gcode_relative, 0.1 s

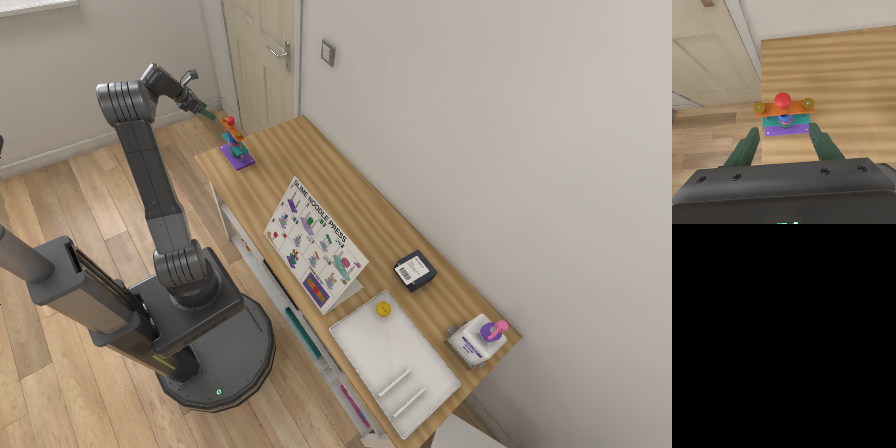R 415 556 1058, 60 0 -80, -2 -100 -1, 70. Base. Camera 73 -548 1928, 42 38 -83, 78 -61 11

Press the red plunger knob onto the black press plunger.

G91 G1 X-1.0 Y0.0 Z0.8
